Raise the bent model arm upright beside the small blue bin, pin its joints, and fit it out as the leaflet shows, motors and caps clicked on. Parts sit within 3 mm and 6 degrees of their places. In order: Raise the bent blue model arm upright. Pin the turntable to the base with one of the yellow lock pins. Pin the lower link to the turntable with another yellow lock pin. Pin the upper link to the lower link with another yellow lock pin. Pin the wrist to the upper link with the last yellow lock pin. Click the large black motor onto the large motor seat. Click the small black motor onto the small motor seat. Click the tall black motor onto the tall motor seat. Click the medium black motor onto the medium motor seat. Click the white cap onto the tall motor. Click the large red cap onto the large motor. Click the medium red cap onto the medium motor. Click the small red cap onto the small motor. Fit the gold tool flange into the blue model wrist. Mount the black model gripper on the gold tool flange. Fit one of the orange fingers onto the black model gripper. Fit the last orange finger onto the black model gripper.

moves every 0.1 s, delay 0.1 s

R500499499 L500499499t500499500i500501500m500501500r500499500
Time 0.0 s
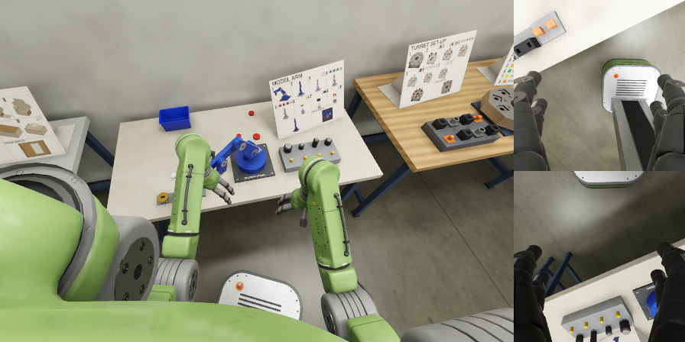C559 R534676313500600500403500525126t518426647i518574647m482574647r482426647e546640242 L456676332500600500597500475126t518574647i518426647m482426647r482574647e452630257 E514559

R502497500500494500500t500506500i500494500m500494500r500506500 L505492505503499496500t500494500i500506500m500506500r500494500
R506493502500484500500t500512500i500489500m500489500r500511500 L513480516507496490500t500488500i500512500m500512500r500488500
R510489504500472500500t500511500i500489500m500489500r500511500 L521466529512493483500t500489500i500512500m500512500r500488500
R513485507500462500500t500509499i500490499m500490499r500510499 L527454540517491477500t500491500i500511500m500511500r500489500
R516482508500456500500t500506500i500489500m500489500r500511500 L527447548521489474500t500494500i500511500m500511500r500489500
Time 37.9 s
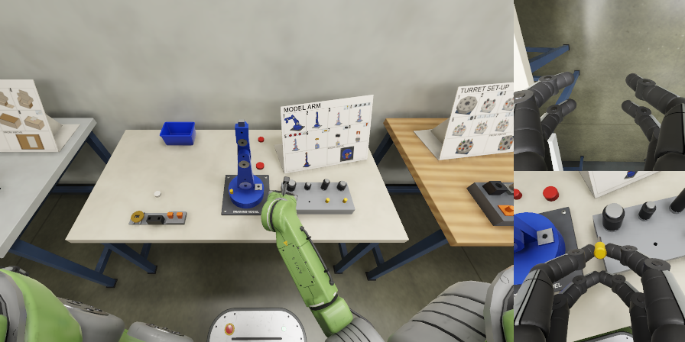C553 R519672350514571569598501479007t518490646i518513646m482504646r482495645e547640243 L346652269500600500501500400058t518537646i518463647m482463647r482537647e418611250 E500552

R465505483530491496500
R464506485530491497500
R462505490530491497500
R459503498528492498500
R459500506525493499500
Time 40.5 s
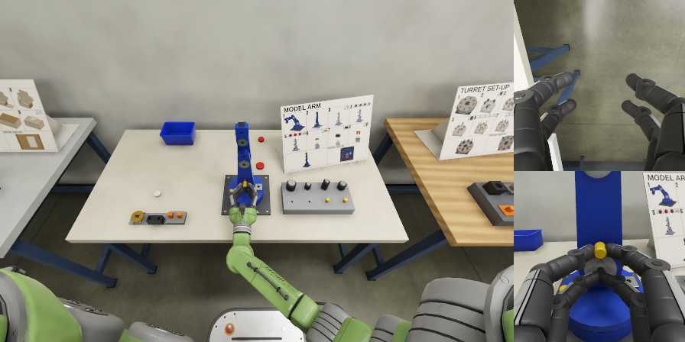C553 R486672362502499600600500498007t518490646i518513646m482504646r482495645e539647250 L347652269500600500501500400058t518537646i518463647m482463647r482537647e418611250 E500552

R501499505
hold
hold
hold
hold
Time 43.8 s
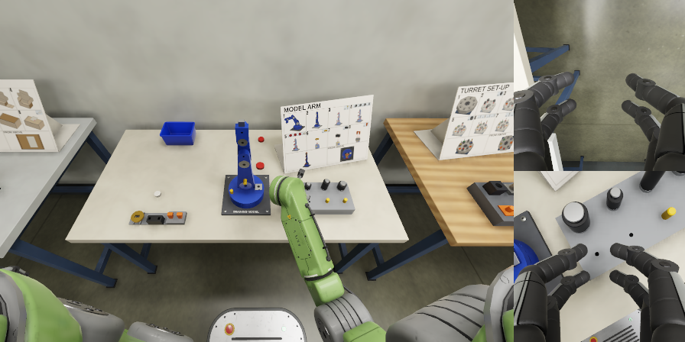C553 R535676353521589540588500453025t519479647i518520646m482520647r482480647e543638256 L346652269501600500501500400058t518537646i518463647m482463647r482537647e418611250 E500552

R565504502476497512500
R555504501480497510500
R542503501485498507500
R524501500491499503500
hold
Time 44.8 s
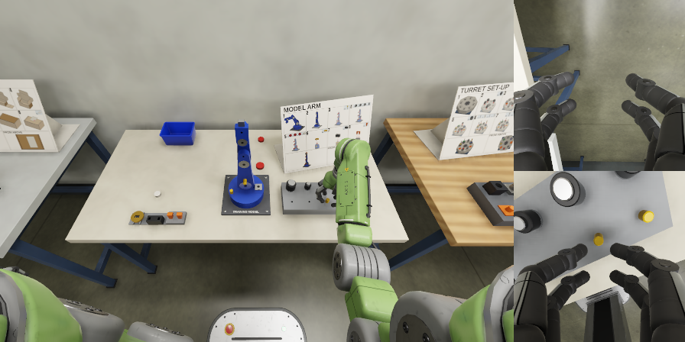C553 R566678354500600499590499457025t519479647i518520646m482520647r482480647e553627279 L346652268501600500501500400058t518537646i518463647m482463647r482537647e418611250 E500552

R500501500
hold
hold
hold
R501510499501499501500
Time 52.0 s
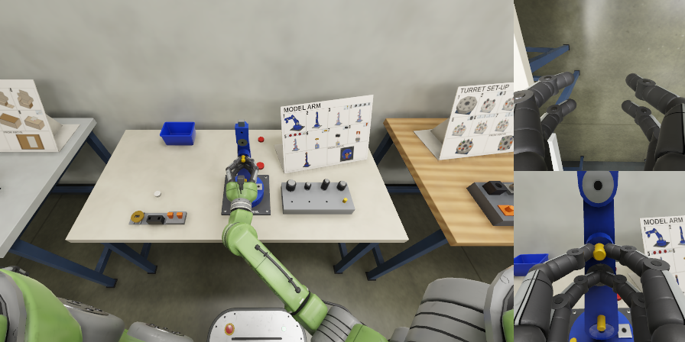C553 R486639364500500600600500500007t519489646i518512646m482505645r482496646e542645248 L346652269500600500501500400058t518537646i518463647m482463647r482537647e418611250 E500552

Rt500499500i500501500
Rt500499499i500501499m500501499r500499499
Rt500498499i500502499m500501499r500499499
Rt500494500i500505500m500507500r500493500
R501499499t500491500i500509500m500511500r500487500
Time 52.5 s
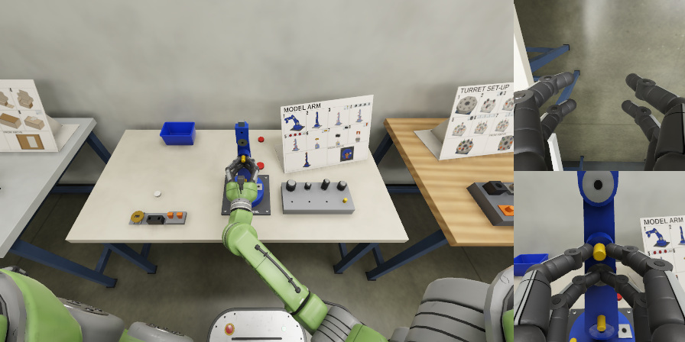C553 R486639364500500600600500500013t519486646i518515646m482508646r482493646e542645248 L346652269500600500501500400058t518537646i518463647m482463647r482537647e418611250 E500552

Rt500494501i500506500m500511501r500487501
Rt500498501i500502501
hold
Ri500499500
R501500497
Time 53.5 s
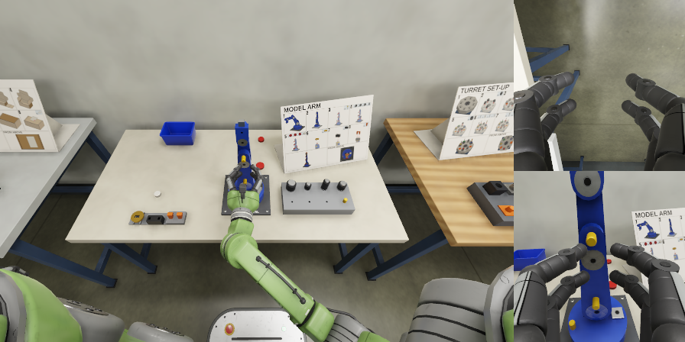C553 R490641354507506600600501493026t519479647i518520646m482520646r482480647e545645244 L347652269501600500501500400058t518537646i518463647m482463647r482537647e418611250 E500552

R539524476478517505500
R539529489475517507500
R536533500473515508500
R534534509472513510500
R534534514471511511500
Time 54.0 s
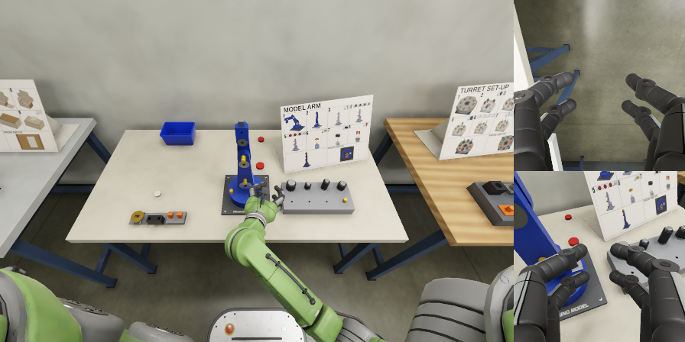C553 R510657347529547584594503466026t519479647i518521646m482520646r482479647e547643243 L346652269501600500501500400058t518537646i518463647m482463647r482537647e418611250 E500552

R539532515471510511500
R544528514472508511500
R551523511474505511500
R557518508477503511500
R560511504480501509500
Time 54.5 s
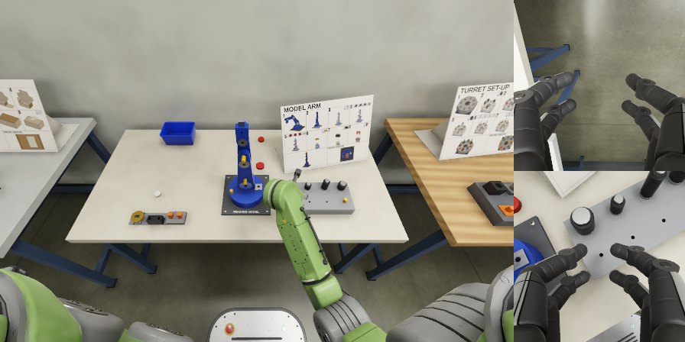C553 R532673353524585546588500453026t519479647i518521646m482520646r482479647e543640253 L346652268501600500501500400058t518537646i518463647m482463647r482537647e418611250 E500552

R562505502483499508500
R562503501484498508500
R562503502484498508500
R562503502484497507500
R560503501485497507500
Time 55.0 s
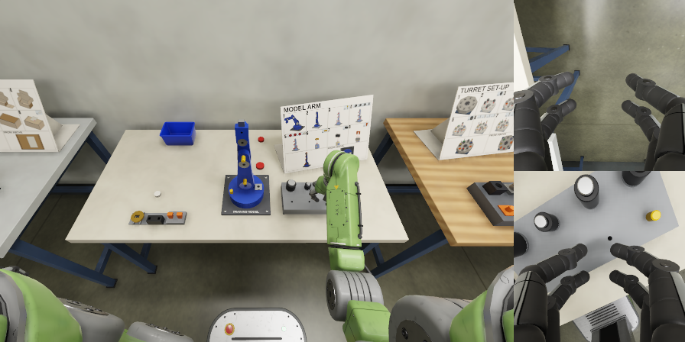C553 R564677354508598517589500455026t519479647i518521646m482520646r482479647e549635267 L346652269501600500501500400058t518537646i518463647m482463647r482537647e418611250 E500552

R551502500488498506500
R538502499491499504500
R520501499495499502500
R507499499
R500499499500500499500
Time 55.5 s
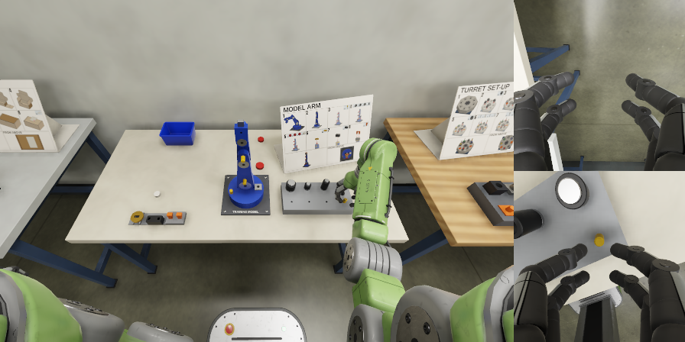C553 R583678354499600500591501458026t519479647i518521646m482520646r482479647e559627281 L346652268500600500501500400058t518537646i518463647m482463647r482537647e417611250 E500552

hold
R500501500
R500511500
R500520500t500504500i500498500m500498500r500503500
R500522499t500506500i500496500m500496500r500505500
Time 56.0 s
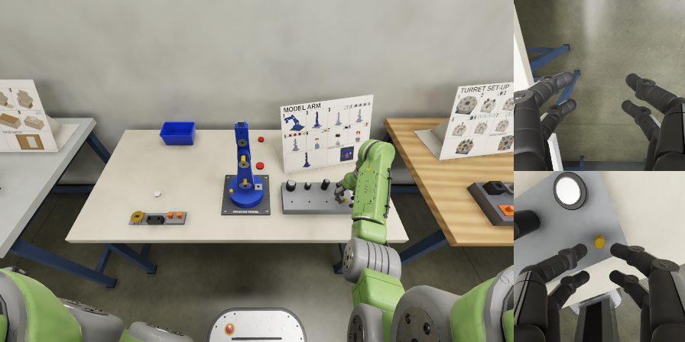C553 R583681354500600500591500458026t519479647i518520646m482520646r482480647e559627281 L346652268500600500501500400058t518537646i518463647m482463647r482537647e417611250 E500552

R500517499t500506500i500496500m500496500r500505500
R500509499t500506500i500496500m500496500r500505500
Rt500506500i500495500m500496500r500505500
R501500499t500506500m500496500r500505500
Rt500501499i500501500m500496500r500505500
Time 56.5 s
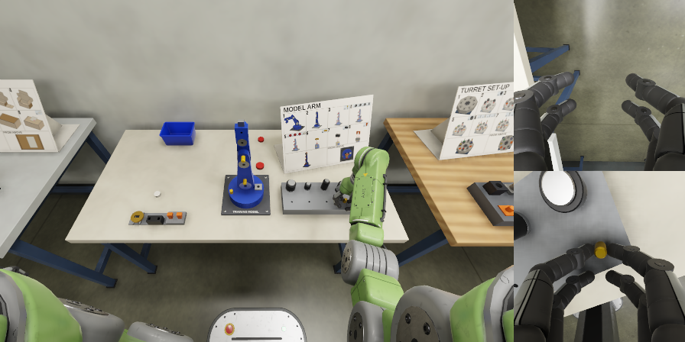C553 R583687354500600500591500458012t519488647i518516647m482514646r482487647e559630281 L346652268500600500501500400058t518537646i518463647m482463647r482537647e417611250 E500552

Rt500500499m500495500r500505500
Rr500505500
Ri500499500m500495500r500506500
Ri500499500m500495500
Rm500495500
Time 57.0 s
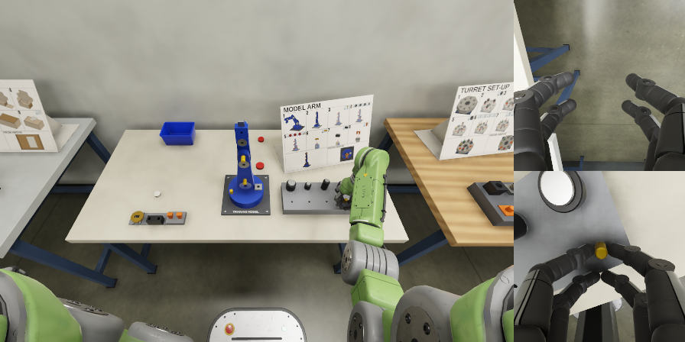C553 R583688354500600500591500458013t519488647i518517647m482508647r482494647e559630281 L346652268500600500501500400058t518537646i518463647m482463647r482537647e417611250 E500552

Rt500506498i500492497m500493497r500509496
Rt500516493i500477490m500479488r500523487
Rt500524487i500466481m500468478r500534476
Rt500525485i500465479m500466476r500535474
R500499499t500526485i500465479m500466476r500536474
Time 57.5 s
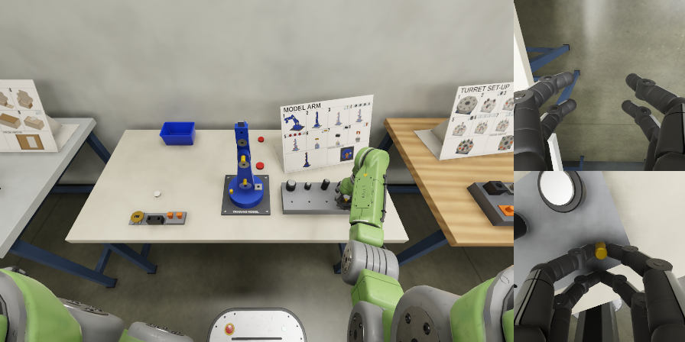C553 R583688354500600500591500458008t519490646i518514646m482506646r482496646e559630281 L346652268500600500501500400058t518537646i518463647m482463647r482537647e417611250 E500552

R500497499
R500488499
R500478499i500464479
R498472499501500499500
R491473499502500499500
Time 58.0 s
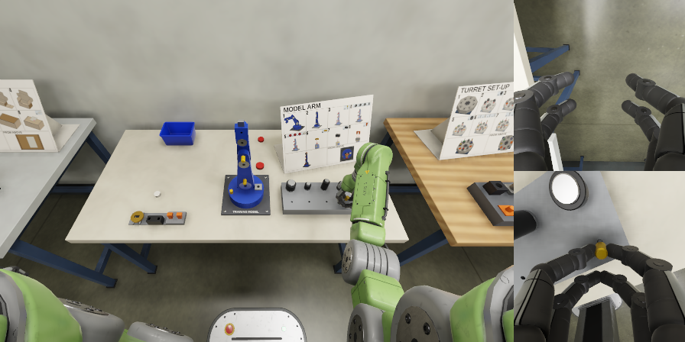C553 R583681354500600501591500458008t519491646i518514646m482506646r482496646e559628280 L346652268500600500501500400058t518537646i518463647m482463647r482537647e417611250 E500552

R471476498507498497500
R451480497513495495500
R440483496516494494500 L500500499
R438483496517495494500
R439484497517495495500
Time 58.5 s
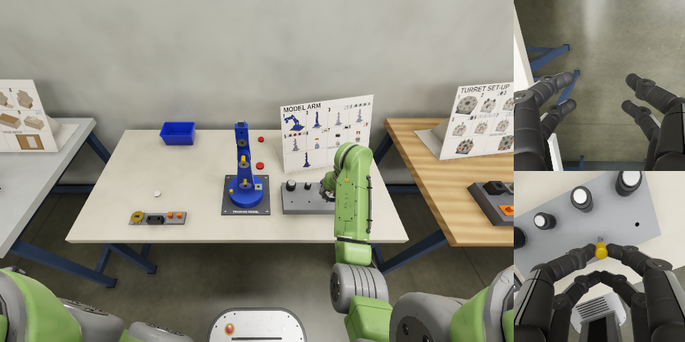C553 R562670353508598520593500464007t519491646i518514646m482506646r482496646e551632270 L346652268500600500501500400058t518537646i518463647m482463647r482537647e418611250 E500552

R440484497517494495500
R441483496518494495500
R442480495519494495500
R445474491522493495500
R450467488524492495500
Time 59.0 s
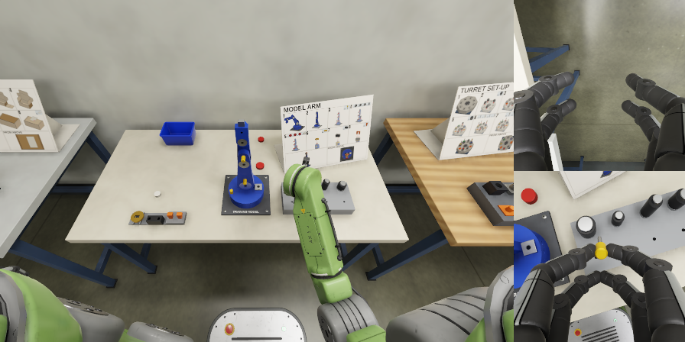C553 R530660353515584552596500473007t519491646i518514646m482506646r482496646e544637254 L346652269500600500501500400058t518537646i518463647m482463647r482537647e418611250 E500552

R456461486527492496500
R461457484529492496500
R465455483530491496500
R466453484530491496500
R466455489529492497500
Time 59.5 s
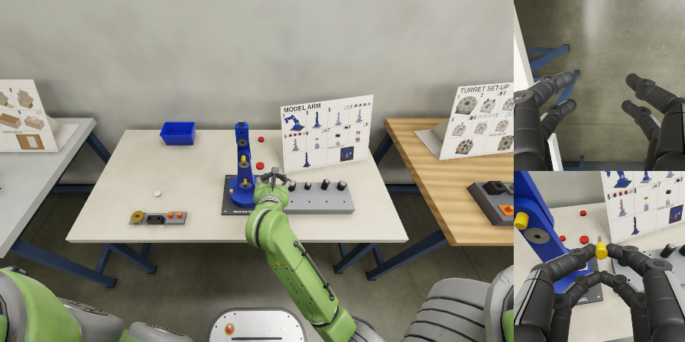C553 R508637346510547588599501488007t519491646i518514646m482506646r482496646e549640241 L346652269500600500501500400058t518537646i518463647m482463647r482537647e418611250 E500552

R466459494527493497500
R466464502523495498500
R468469509519496499500
R474476513515497500500
R482484515510498500500
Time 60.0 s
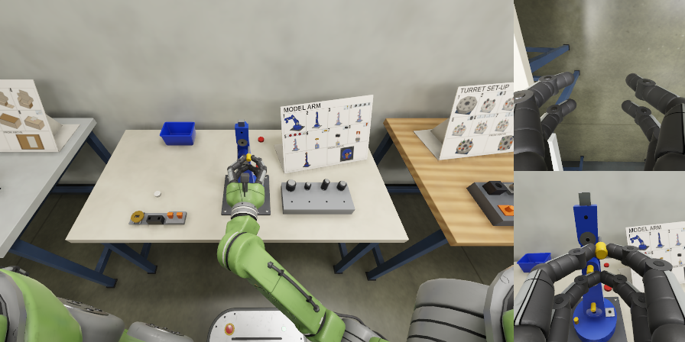C553 R490616347502507600600500498007t519491646i518514646m482506646r482496646e547642243 L346652269500600500501500400058t518537646i518463647m482463647r482537647e418611250 E500552

R491491516506499500500
R497496514
R501499508
hold
hold
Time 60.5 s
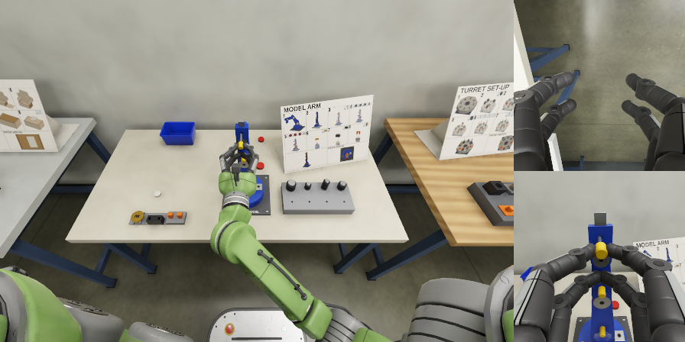C553 R486613353501500600600500499007t519491646i518514646m482506646r482496646e542642247 L347652269500600500501500400058t518537646i518463647m482463647r482537647e418611250 E500552

hold
R501500501
R501501504
R501500505
R501499505
R501499507
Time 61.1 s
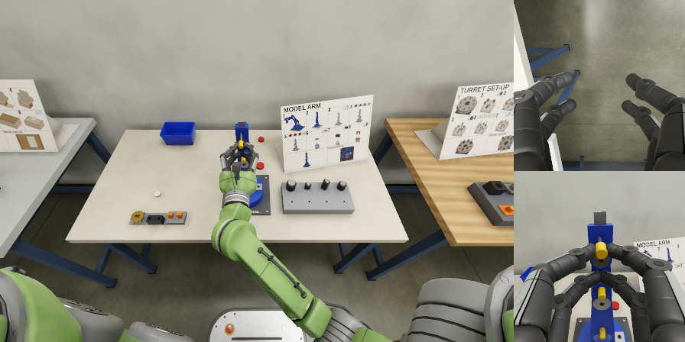C553 R486613355501500600600500499007t519491646i518514646m482506646r482496646e541642247 L346652269500600500501500400058t518537646i518463647m482463647r482537647e418611250 E500552

R501500509
R501500511
R501499512500500501500
R501499512
R501500511
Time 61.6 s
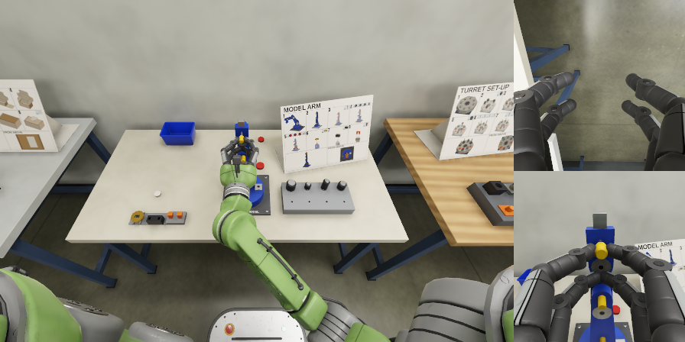C553 R486613360501500600600500499007t519491646i518514646m482506646r482496646e539642250 L346652269500600500501500400058t518537646i518463647m482463647r482537647e418611250 E500552

R501499508
R501499505
R501499502
hold
hold
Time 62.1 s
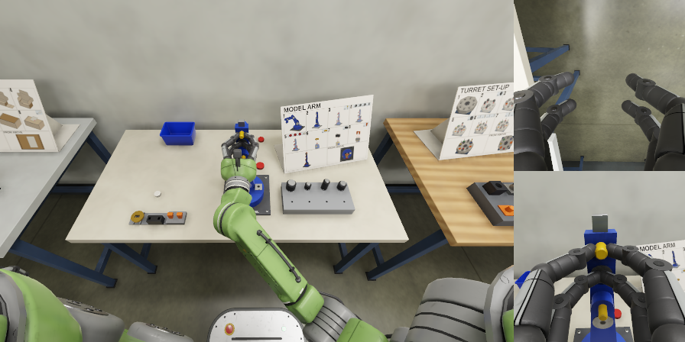C553 R486613364501500600600501499007t519491646i518514646m482506646r482496646e537642252 L346652269500600500501500400058t518537646i518463647m482463647r482537647e418611250 E500552

hold
Rt500513494i500480491m500481490r500520489
R501500499t500499500i500499500m500499500r500501500
Ri500501500m500501500r500499500
Rt500499500i500501500m500501500r500499500
Rt500499499i500501499m500501499r500499499
Rt500498499i500502499m500502499r500498499
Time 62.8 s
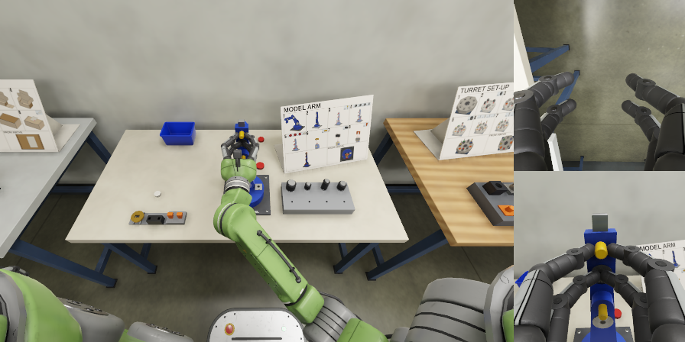C553 R486613364501500600600501499012t519488646i518516646m482508646r482494647e537642252 L347652269500600500501500400058t518537646i518463647m482463647r482537647e418611250 E500552

Rt500491500i500509500m500511500r500488500
R501499499t500491501i500509501m500511501r500487501
Rt500494501i500506501m500509501
Ri500500501m500505500r500494500
Ri500497500
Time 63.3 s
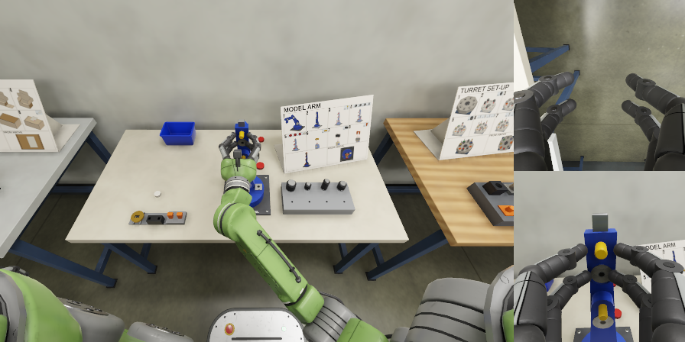C553 R486613364501500600600501499029t519479646i518524647m482519647r482481647e537642252 L347652269500600500501500400058t518537646i518463647m482463647r482537647e418611250 E500552

Ri500496500
R501499497
R502499489
R504501478499501500500t500497500i500503500m500503500r500497500
R515510468494507500500t500492500i500509500m500509500r500491500
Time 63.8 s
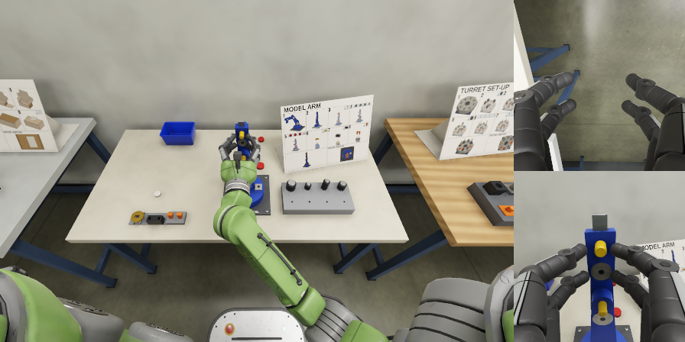C553 R486613361501500600600501499026t519479647i518521647m482521646r482479647e538642251 L347652269501600500501500400058t518537646i518463647m482463647r482537647e418611250 E500552

R527519463489513501500t500488500i500512500m500512500r500488500
R536527467483516503500
R540534476478517505500
R540541490474516507500
R538544502472515509500
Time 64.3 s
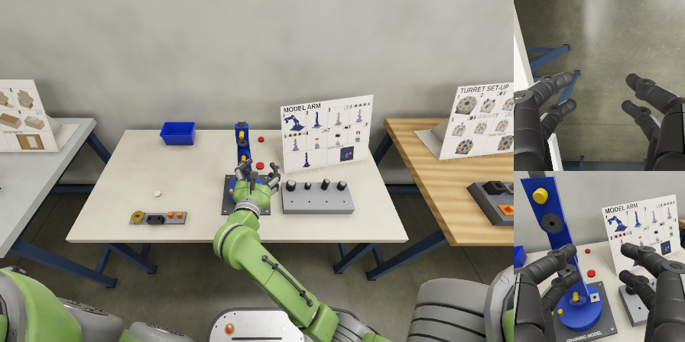C553 R502627346522528593597502476050t519467647i518533647m482533646r482467647e544641245 L346652269501600500501500400058t518537646i518463647m482463647r482537647e418611251 E500552

R535545511470513510500
R533544516470512511500
R532543519470510512500
R529540521470509513500
R525536525470506514500
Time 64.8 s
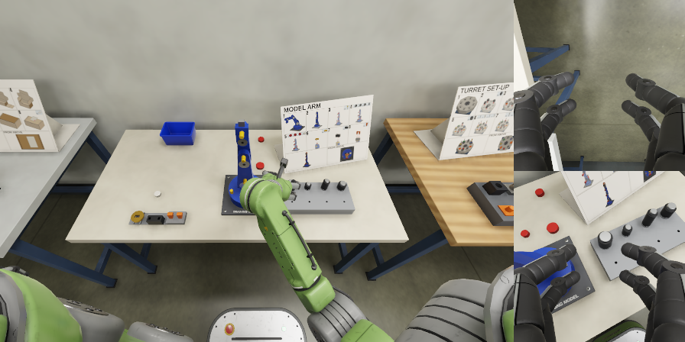C553 R520652353529575560589501455051t519467647i518533647m482533646r482467647e539638254 L346652269501600500501500400058t518537646i518463647m482463647r482537647e418611250 E500552

R521532528471504514500
R518528530472502515500
R516525530473501516500
R513519526477500514500
R509514519483500510500
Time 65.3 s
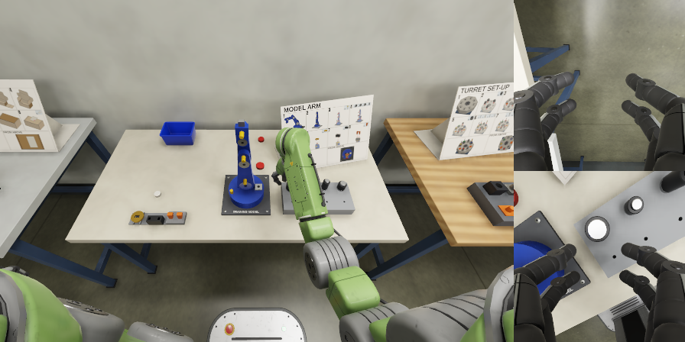C553 R529669367507599511586499450051t519467647i518533647m482533646r482467647e538628283 L346652268500600500501500400058t518537646i518463647m482463647r482537647e418611250 E500552

R505507510492500506500
R502501502498500502500
R501499498
hold
hold
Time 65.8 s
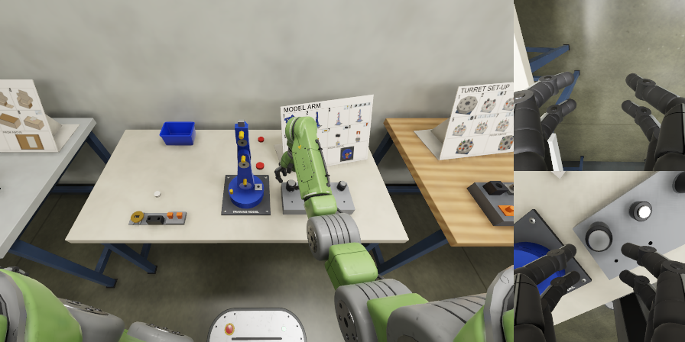C553 R530672370500600499587499450051t519467647i518533647m482533646r482467647e540621295 L346652268500600500501500400058t518537646i518463647m482463647r482537647e418611250 E500552

hold
hold
R500500500
hold
hold
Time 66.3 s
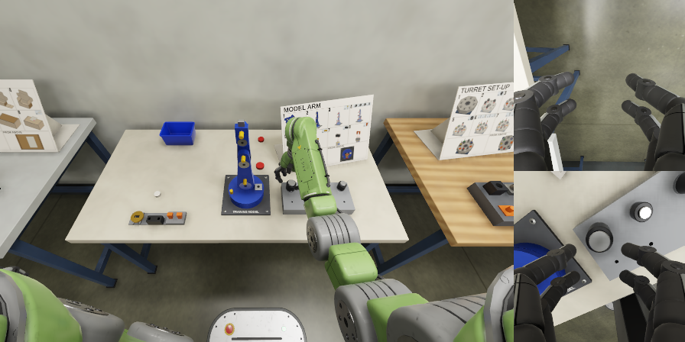C553 R530672370501600500587499450051t519467647i518533647m482533646r482467647e540621295 L346652268500600500501500400058t518537646i518463647m482463647r482537647e418611250 E500552

hold
R502509498
R502518497500500501500
R502520498
R501516499
R501514499501500500500
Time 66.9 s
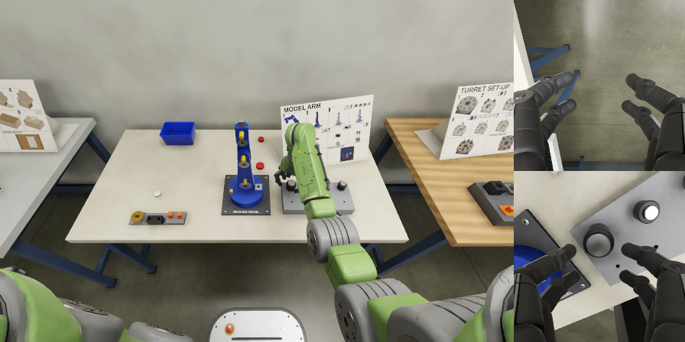C553 R531678370500600499587500450051t519467647i518533647m482533646r482467647e540624294 L346652268500600500501500400058t518537646i518463647m482463647r482537647e418611250 E500552

R501513499t500503500i500497500m500498500r500503500
R500513499t500505500i500495500m500495500r500505500
R500512499t500505500i500495500r500505500
R501507499t500505500i500495500m500495500r500505500
R501502499t500505500i500495500m500495500r500505500
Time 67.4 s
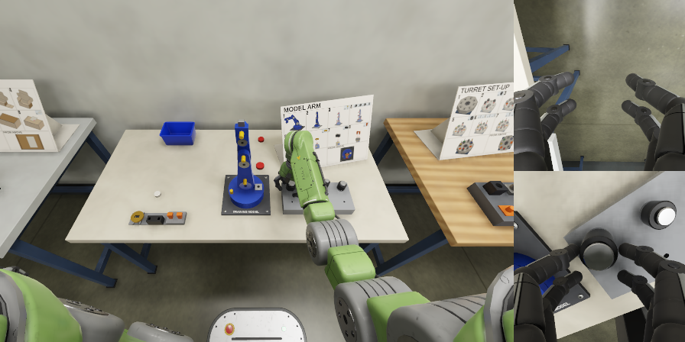C553 R530686370500600500587500450043t519471647i518529647m482529646r482471647e540626293 L346652268500600500501500400058t518537646i518463647m482463647r482537647e418611250 E500552

Rt500505500i500495500r500505500
Rt499500500i500499500m500496500r500505500
Rm500496501r500505500
Rm500496501r500505500
Rm500495500r500505500
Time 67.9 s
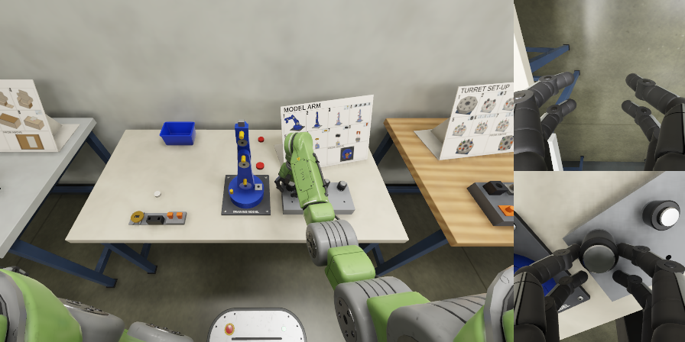C553 R530686370500600500587500450038t518473647i518527647m482524647r482478647e540626293 L346652268500600500501500400058t518537646i518463647m482463647r482537647e418611250 E500552

Rt501501500m500494500r500505500
Rm500494500r500505500
Rm500494500r500505500
Rm500494500r500505500
Rm500494500r500505500
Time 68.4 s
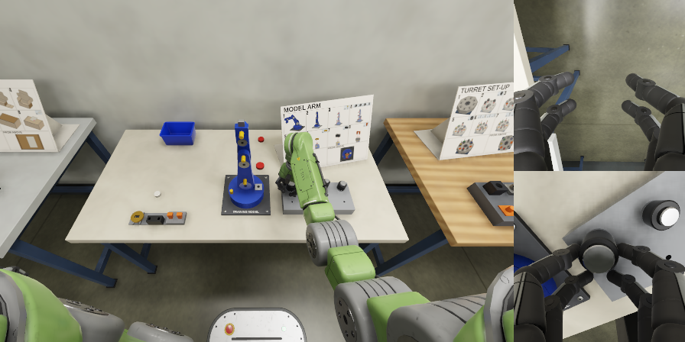C553 R530686370500600500587500450038t519473647i518527647m482516647r482485647e540626293 L346652268500600500501500400058t518537646i518463647m482463647r482537647e418611250 E500552

Rm500494500r500506500
Rm500494500r500506500
Rm500494500r500506500
Rt500508498i500490497m500491496r500509496
Rt500522492i500471488m500474483r500525484
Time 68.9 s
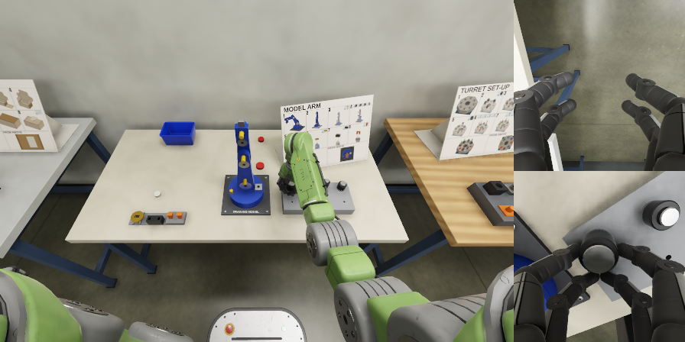C553 R530686370500600500587500450038t519473647i518527647m482508647r482493647e540626293 L346652268500600500501500400058t518537646i518463647m482463647r482537647e418611250 E500552

Rt500533484i500456476m500461468r500538469
Rt500535481i500452471m500458464r500541465
Rt500535482m500459466
Rr500540467
Rt499533483i500451471
hold
